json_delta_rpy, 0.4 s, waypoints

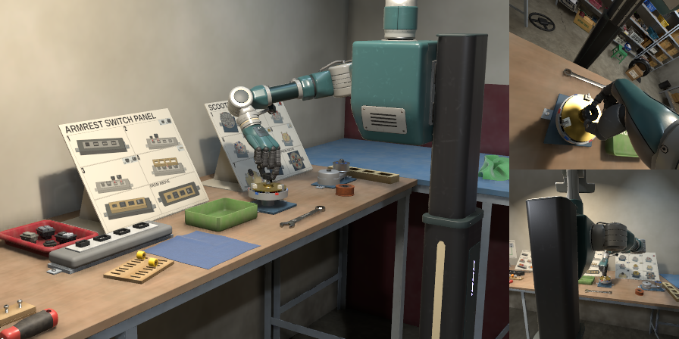R 474 -96 98, 0 -2 -100, -96 27 0, 16, tips 15 26 124, 16 69 125, 7 45 65, -10 42 58, -22 41 52. Base. Camera -605 1492 515, 57 -80 -21, -82 -58 0

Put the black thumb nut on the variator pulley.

{"arm": {"position": {"x": -0.1, "y": -0.1, "z": -6.4}, "rotation": {"roll": 0.0, "pitch": 0.0, "yaw": -0.1}, "grip": 0.01, "thumb": {"thumb_x": 0.0, "thumb_y": 4.4, "thumb_z": -0.8}, "index": {"index_x": -0.3, "index_y": -4.5, "index_z": -0.7}, "middle": {"middle_x": 0.0, "middle_y": -0.2, "middle_z": 0.6}, "ring": {"ring_x": -0.3, "ring_y": 0.3, "ring_z": -0.1}, "little": {"little_x": 0.5, "little_y": 0.0, "little_z": -0.2}}}
